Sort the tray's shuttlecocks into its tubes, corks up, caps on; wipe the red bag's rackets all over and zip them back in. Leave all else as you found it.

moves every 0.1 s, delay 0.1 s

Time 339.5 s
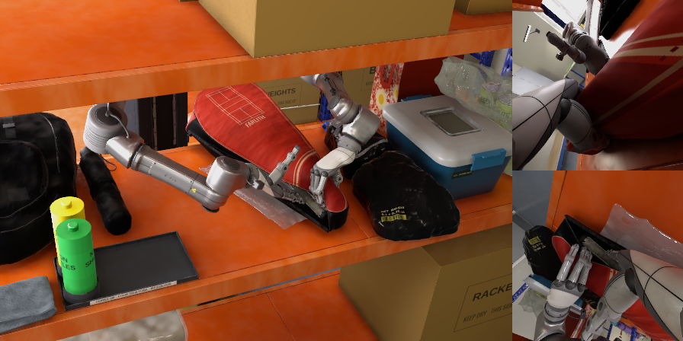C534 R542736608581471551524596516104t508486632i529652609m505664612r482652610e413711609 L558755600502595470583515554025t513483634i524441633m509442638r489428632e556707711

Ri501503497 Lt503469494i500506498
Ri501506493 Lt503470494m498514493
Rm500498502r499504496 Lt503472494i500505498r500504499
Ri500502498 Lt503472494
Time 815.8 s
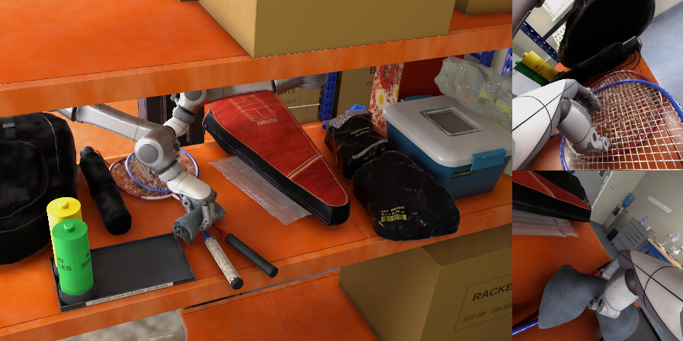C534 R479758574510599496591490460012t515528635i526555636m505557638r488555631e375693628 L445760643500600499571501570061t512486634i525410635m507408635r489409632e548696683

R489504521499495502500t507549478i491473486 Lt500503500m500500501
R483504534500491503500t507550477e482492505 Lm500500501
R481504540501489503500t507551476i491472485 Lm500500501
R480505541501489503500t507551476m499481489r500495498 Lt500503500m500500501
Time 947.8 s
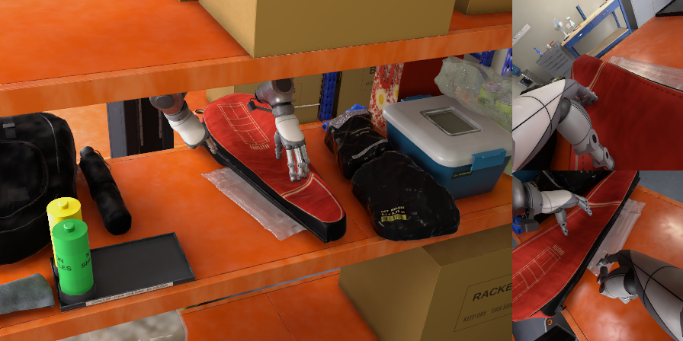C534 R468734642492566575566560454000t527585602i531619631m506543571r489540563e369666626 L535756640502600498459503591104t508512632i525387634m506387635r489385631e563686744

L522510486502503502500
L521510486t501493502
R500500502 L521510486502502502500e493503489
R497500509502499502500 L520510487502502502500i501500500e493501488
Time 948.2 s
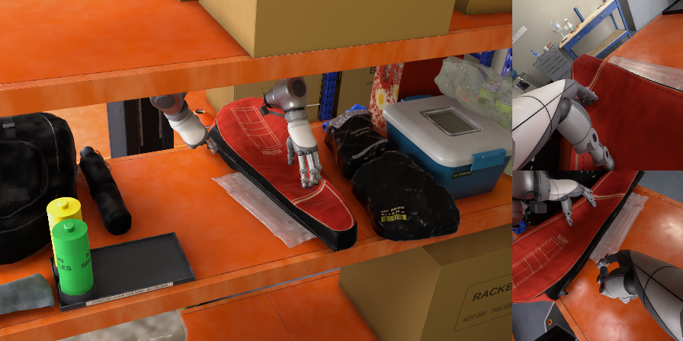C534 R468734642492566575566560455000t527585602i531619631m506543571r489540563e369666626 L544756633502600498462503592104t509512632i524387634m506387635r489385631e561686741

R494501518505497504500 L518510490502502502500t500496502i501499500m501501501
R492501525507496505500 L510510495t500491503i500505502m500505501r500506501
R491501528507495505500 Lt500490503r500509500
R490501529507495505500 L502510502t500492502m500504500
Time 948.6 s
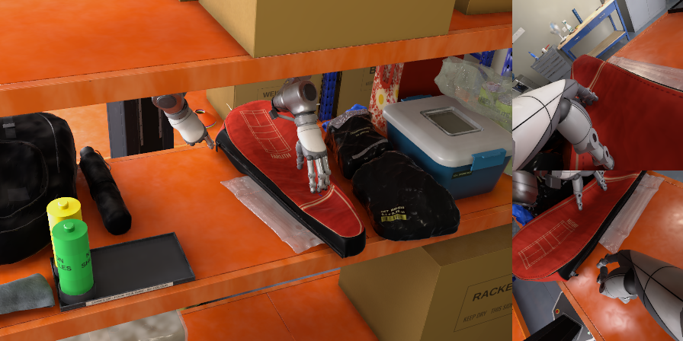C534 R465734651486559579564567462000t527585602i531619631m506543571r489540563e370666626 L549756628502600497464503593104t509511633i525388635m506388635r489387631e559686739

R490501529508495505500 Lt500494501
R490501529508495505500 Lt500497501i500501500
R490501528507495505500 Lr499507502
R492501524506496505500 Lm500502501
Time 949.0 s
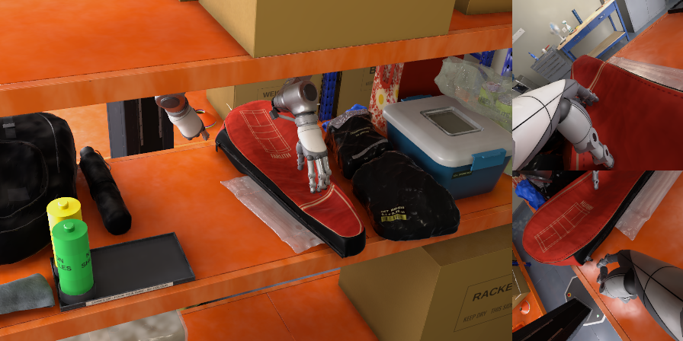C534 R461735663476549584562574474000t527585602i531619631m506543571r489540563e371667625 L549756628502600497465503593104t509509633i525389635m506389635r490389630e559686738

R494501519505497504500
R497501511
R499500505501500501500
Lt500497501
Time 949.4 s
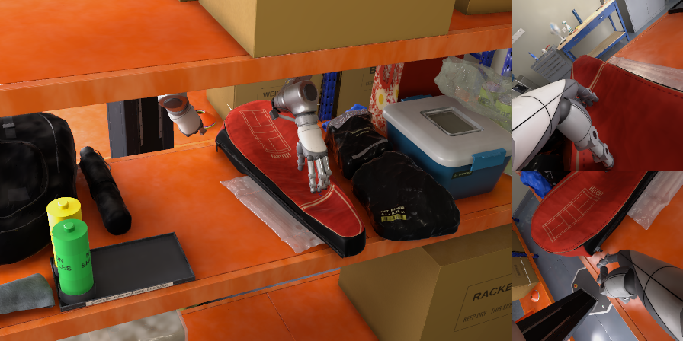C534 R459735670471543585560578481000t527585602i531619631m506543571r489540563e373668625 L549756628502600497465503593103t509509633i525389635m506390635r489389630e559686738

hold
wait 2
R501500500
R502501499
hold
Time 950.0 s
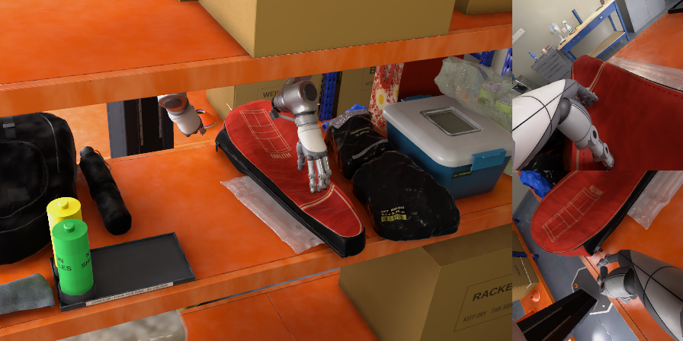C534 R459735670471543586559578481000t527585602i531619631m506543571r489540563e373668625 L549756628502600497465503593103t509509633i525389635m506390635r489389630e559686738

hold
hold
R503506508500499500500
R505513515501498500500e513506495
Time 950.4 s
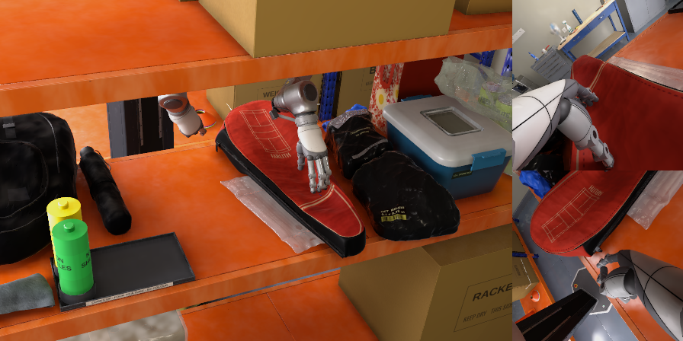C534 R459735669471543586559578481000t527585602i531619631m506543571r489540563e373668625 L549756628502600497465503593103t509509633i525389635m506390635r489389630e559686738

R507516518e516506495
R508515516500499500500
R509512512
R511508509
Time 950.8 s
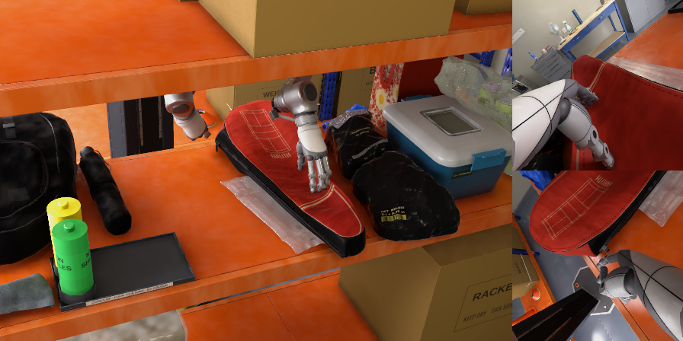C534 R462742676469542585560578483000t527585602i531619631m506543571r489540563e379670622 L549756628502600497465503593103t509509633i525389635m506390635r489389630e559686738

R511506505
R511505501
R510503496499501500500
R509501493498501499500
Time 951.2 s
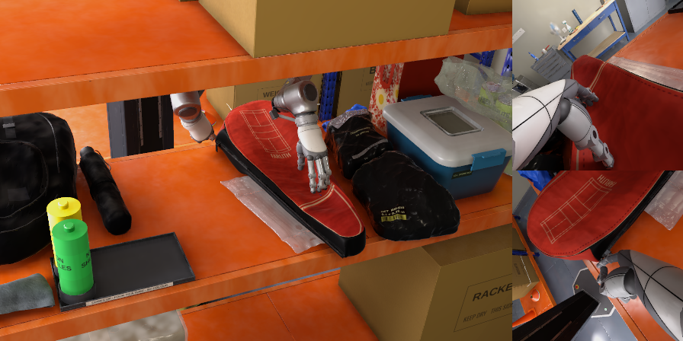C534 R466745677469542585560578483000t527585602i531619631m506543571r489540563e384673621 L549756628502600497465503593103t509509633i525389635m506390635r489389630e559686738

R509500491
R509500490499501499500
R510500488498501499500i500502500
R512501486497502498500
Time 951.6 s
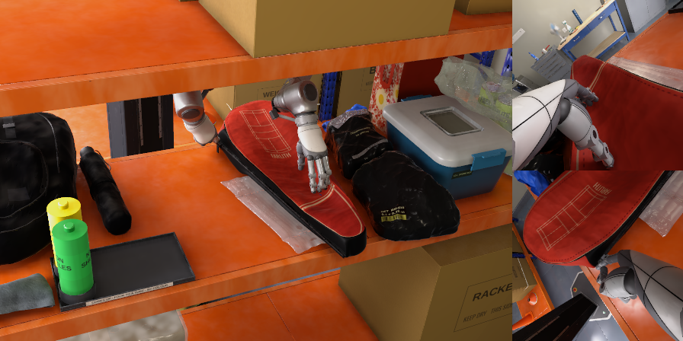C534 R469745673470544585560578481000t527585602i530613633m506543571r489540563e385673620 L549756628502600497464503593103t509508634i524389635m506389635r489389630e559686738

R514501484497502497500i501506498
R515500482496503497500i502513496
R515500481495503497500i503517494
R516500481495504496500
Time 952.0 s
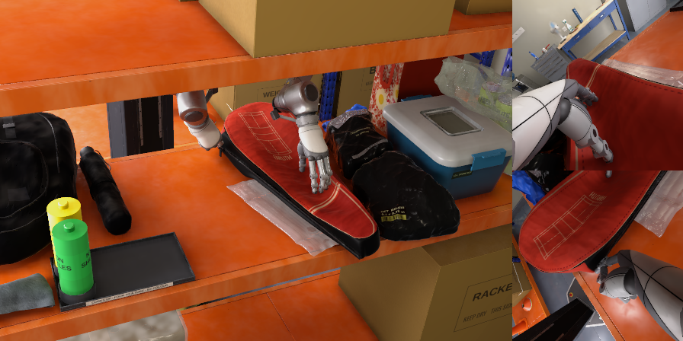C534 R474746667473548584561575477000t527585602i528604635m506543571r489540563e387674620 L550756628502600498464503593099t510503635i524388635m505388635r489392631e559686738

R517500481496504496500i504521493
R517500480496504496500i505526491
R516501481495503496500i506528490e506497500
R515500484495503497500i506529489e506496500
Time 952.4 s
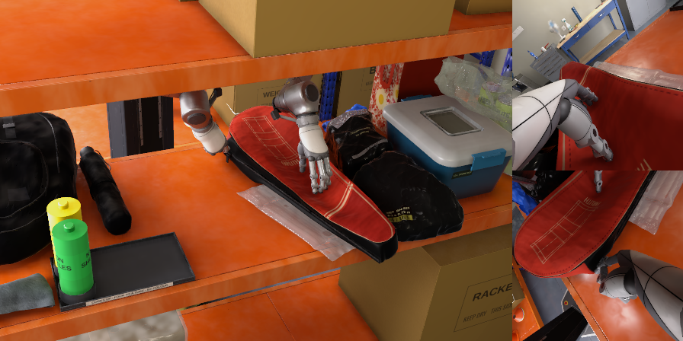C534 R478746659478552582563572471000t527585602i529603635m506543571r489540563e388675620 L550756628501600499464502593098t510502635i524387635m505387635r489394631e559686738

R511500489i506531488
Ri505532487
Ri505533486
Ri505533485
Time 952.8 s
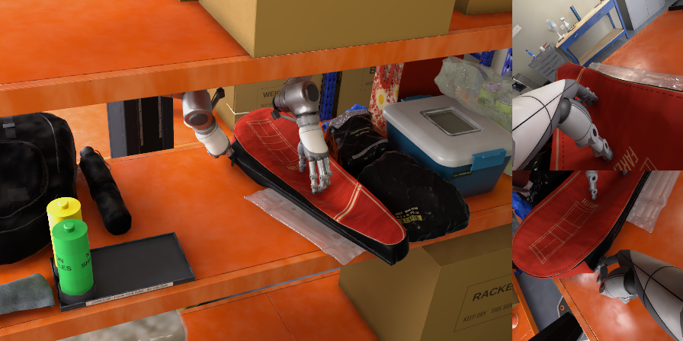C534 R481747656479555581564571469000t527585602i530606634m506543571r489540563e390674620 L550756628501600500464501593096t510501636i524388635m506389635r488395631e559685738

Ri504534485
Ri504534484
R503499498i504535483
R497496499500501499500i504533482
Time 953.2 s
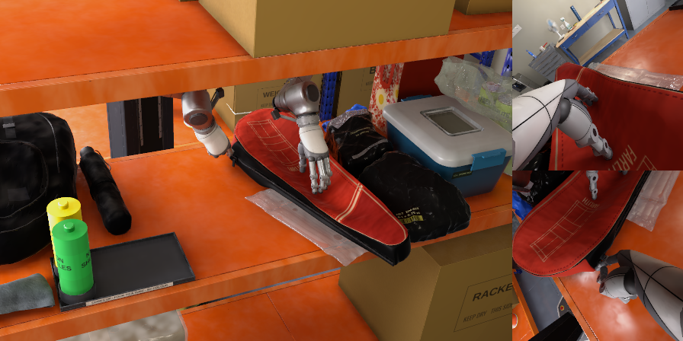C534 R481747656479555581564570469000t527585602i530612634m506543571r489540563e390674620 L550756628501600500464501593095t510500636i524388635m506389635r488395632e559685738

R491493499501500500500i505532482
R487490499i505527484
R485488498500500500500i505522485
R481482494i504515489
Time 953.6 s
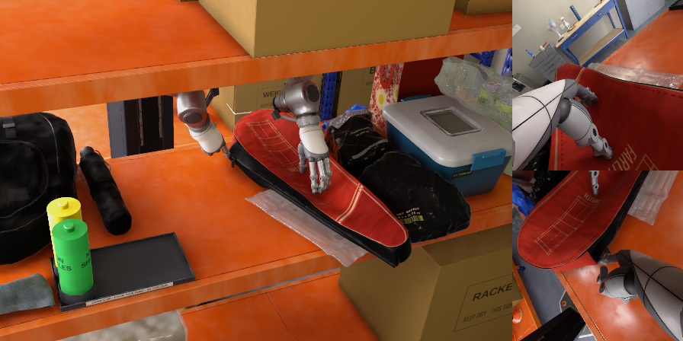C534 R475744657477553582563572471000t527585602i532631626m506543571r489540563e386673620 L550757628501600500464500593095t510499636i524388635m506389635r488395632e559685738

R478478489500499499500i503513489
R480482491499495495500i498488508
R485490495497490492500i497481513
R492497499495487490500i496478513
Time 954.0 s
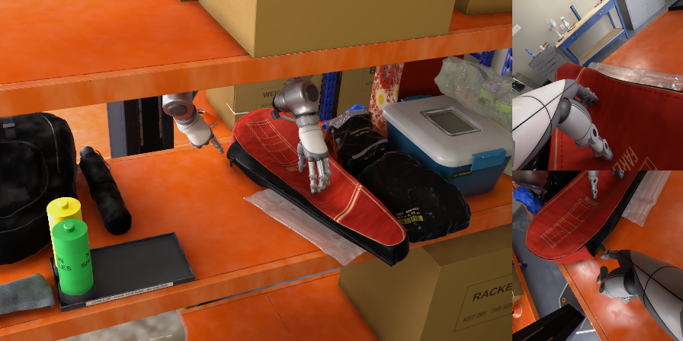C534 R467737654476555580568568473000t527585602i534637621m506543571r489540563e376669623 L549757628501600500464500593095t510501635i524390635m506391635r489396632e559685738

R497502501495486489500i498486507
R499504502495485488500
R499504503495485488500 L498507503
R499503503494486488500 L492507508500502501500
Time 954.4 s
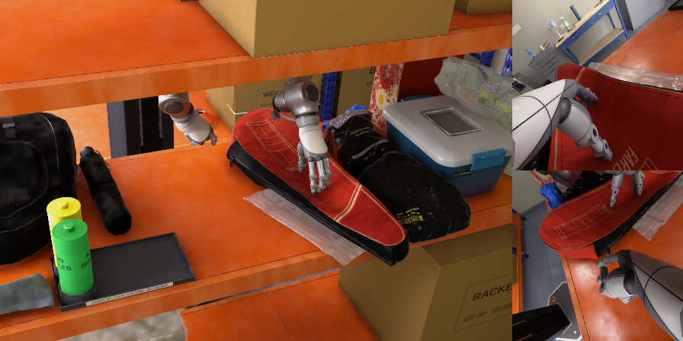C534 R465738653470566569582554484000t527585602i531619631m506543571r489540563e373669624 L549757628500600500464500593095t510502635i524390635m506391635r489396632e559685738

R498503503495486488500 L486508512500503501500
R498503503495486488500 L482508515500504501500
R498504503495486488500e498501500 L480508517500504500500
R498504503495486488500 L482507516500504500500
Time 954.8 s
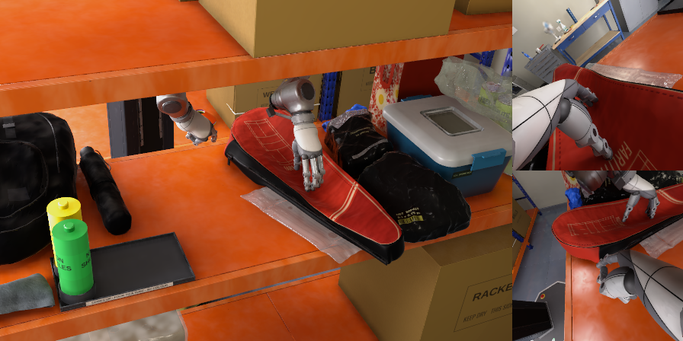C534 R464740653469576557592538499000t527585602i531619631m506543571r489540563e371671625 L545757632500600500468500595094t510501636i524390635m506391635r489396632e561685740

R498504503494486488500 L483507515500504501500
R498504502494486489500 L483507514500504501500
R498504502495486489500 L483507515500504501500
R498503503495486488500 L483507515500504501500e504501506
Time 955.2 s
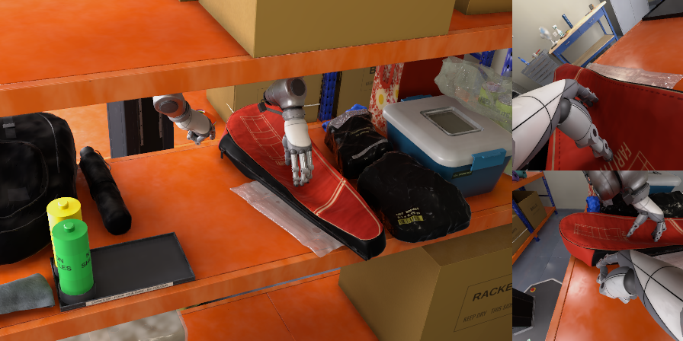C534 R464743654472586543596523516000t527585602i531619631m506543571r489540563e369671625 L538757638501600499473501596095t510502635i524390635m506391635r489396632e563685744

R497504503495486488500 L482507515501505501500e504502505
R497504503495486488500 L483506515501504501500e504503505
R497504502495486488500 L485506513501504501500
R497504503495486488500 L491506509
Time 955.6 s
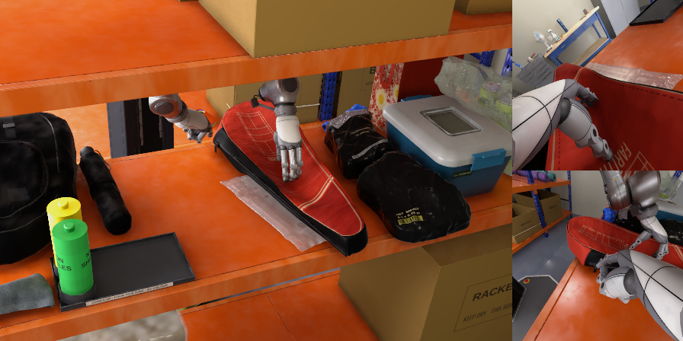C534 R463745654480593531593508535000t527585602i531619631m506543571r489540563e366672626 L532757643501600499478501598095t510502635i524390635m506391635r489396632e565684746

R497505503495486489500
R497504502495486489500
R497504502495485488500
R497505502495485488500
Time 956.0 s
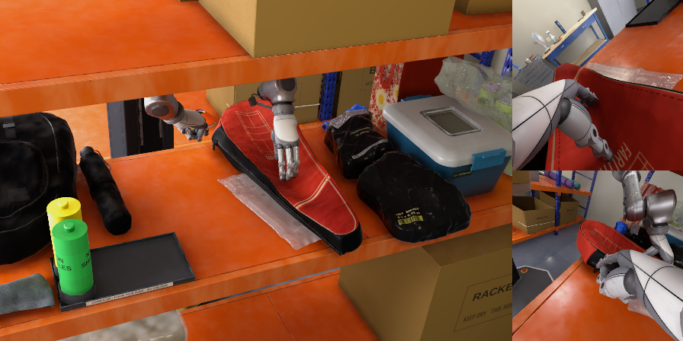C534 R462747654491598520585497553000t527585602i531619631m506543571r489540563e364673627 L530757644500600500480500598095t510502635i524390635m506391635r489396632e565684747

R497505502495486488500
R496505502494486488500
R496504502494486489500
R497504502495488490500
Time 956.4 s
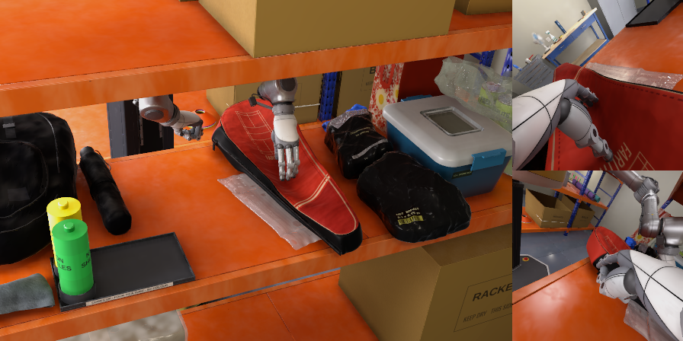C534 R461749654505599510570489571000t527585602i531619631m506543571r489540563e361674628 L530757644500600500480500598095t510502635i524390635m506391635r489396632e565684747

R498504502497490492500
R499502501498494495500
R500500501
hold
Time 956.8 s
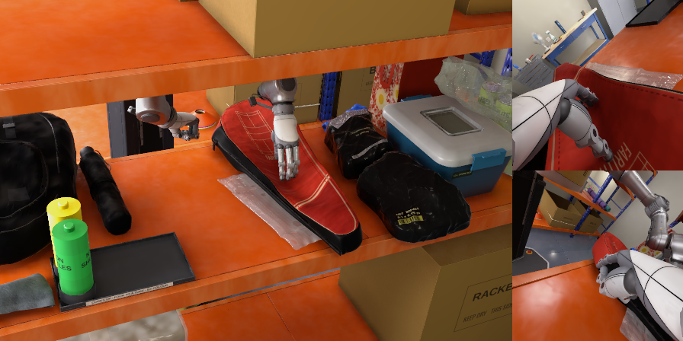C534 R460751654514599507560486579000t527585602i531619631m506543571r489540563e359675629 L530757644500600500480500598095t510502635i524390635m506391635r489396632e565684747

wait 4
R500499502
hold
hold
hold
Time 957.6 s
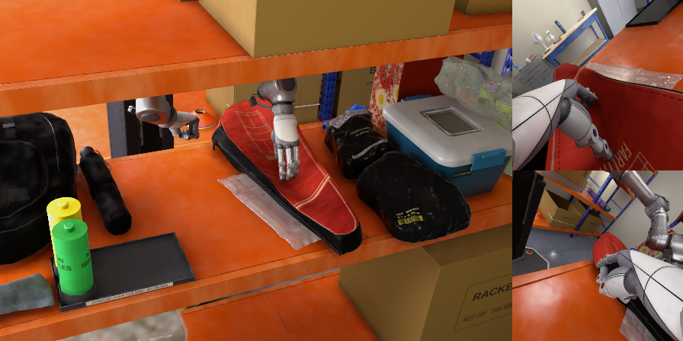C534 R460751654514599507560486579000t527585602i531619631m506543571r489540563e359675629 L530757644500600500480500598095t510502635i524390635m506391635r489396632e565684747

L498493503
L499480503
R499499501 L501471501500500500500
R499499501 L506469500500498500500e498479500
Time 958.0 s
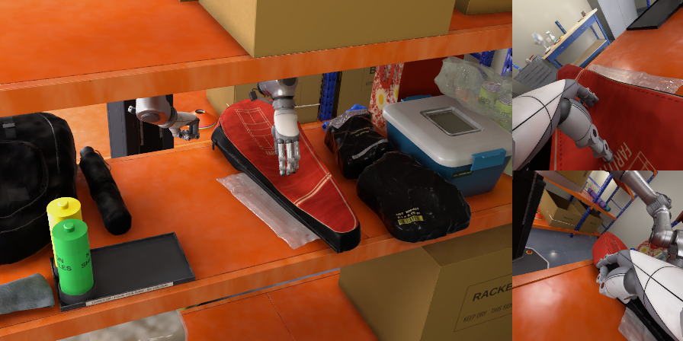C534 R461751654514599507560486579000t527585602i531619631m506543571r489540563e359675629 L530751644500600500480500598096t510504635i524391635m506392636r489396632e565681747

L520476495500492500500e498484500
L534488491500488500500e497494496
L535504490500488501500t500504499i500498500m500496500r500492500e497504494
Re503497499 L527515493499490500500t499505498i500497499m500495499r500491499
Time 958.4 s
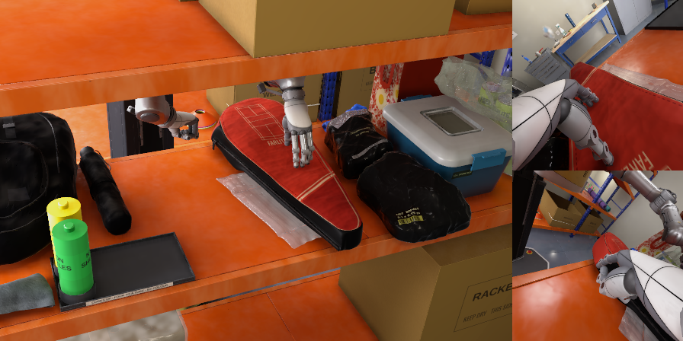C534 R460750654514599507560486579000t527585602i531619631m506543571r489540563e359676629 L540744641500600500468500595100t509507634i525390635m506391636r489395632e565675747

L515523497
R500500502 L506527500t500502499m500496499
R502504503500499500500 L501530502i500499500m500497500r500498500
R505507504 L499528502500500500500m500497500
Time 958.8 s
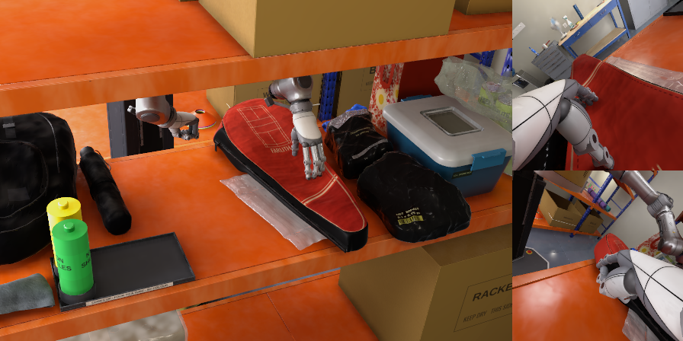C534 R460751654514599507560486579000t527585602i531619631m506543571r489540563e359674629 L545753639500600499462501592104t509511632i525388635m507388635r489387631e564681746

R507509504500499500500 L500520502r499498501
R507510504500499500500
R506510504500499500500
R506508504500499500500 Lr498500500
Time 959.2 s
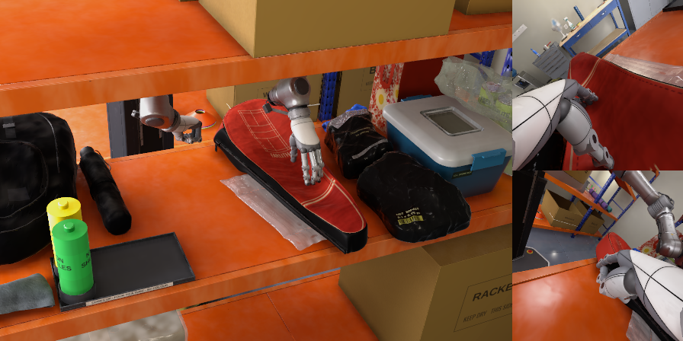C534 R463755656514599507558486580000t527585602i531619631m506543571r489540563e362678627 L545757639501600498462502592104t509511632i525387635m506386635r490386631e564685745

R504504503
hold
hold
R507502501
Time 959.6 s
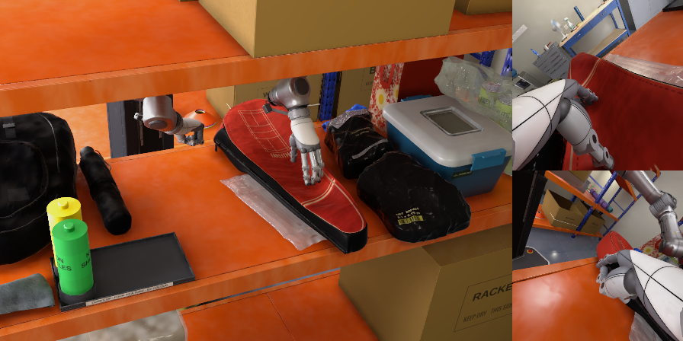C534 R464757657514599508558486580000t527585602i531619631m506543571r489540563e364680626 L545757639502600498462503592104t509511632i525387635m506387635r490386631e564685745

R513504502500499500500 Lr497500501
R515504503 Lt500500499i501501500
R515503504 Lt500499500m500499501
R512501504 Lt500498500r497500500
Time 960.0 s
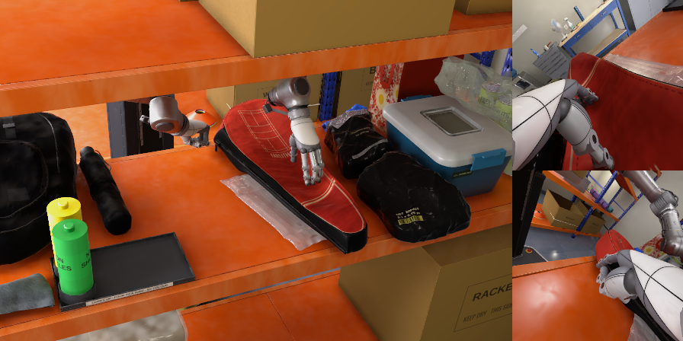C534 R469758657514599508557486581000t527585602i531619631m506543571r489540563e368682624 L545757638502600498462503592104t509511632i525387634m506387635r489386631e564685746

R510501503 Lt501495502
R508500499500501500500
R507500495500503500500
R507500492500503500500 Li500502501m501499500
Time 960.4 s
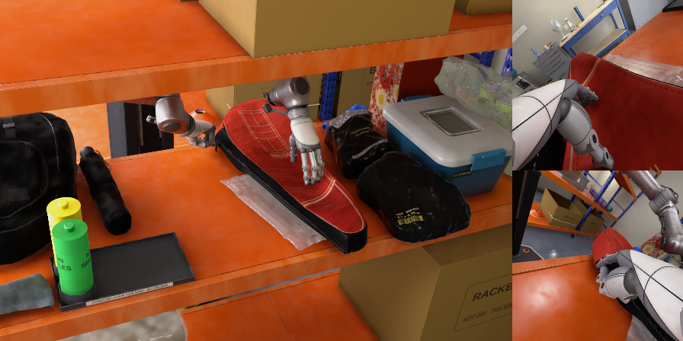C534 R472758657514599508558486580000t527585602i531619631m506543571r489540563e372684623 L545757639502600498462503592104t509510632i525386634m506387635r489386631e564685746

R506500492500503500500
R506500492500503500500 Li500503501r496501501
R506500492500503501500i498500500
R507500492500503501500
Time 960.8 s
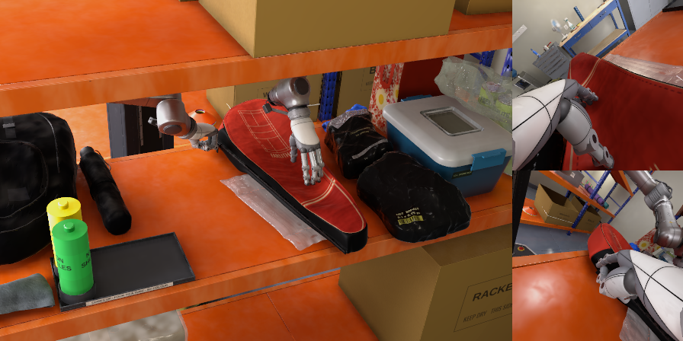C534 R475759653514599507561486578000t527585602i533619631m506543571r489540563e373685622 L545757639502600498462503592104t509510633i525387634m506386635r489386631e564685746

R507500493500503500500
R504500495i498499500 Li501503501
Ri498499500 Lr496502501
Lm501500500
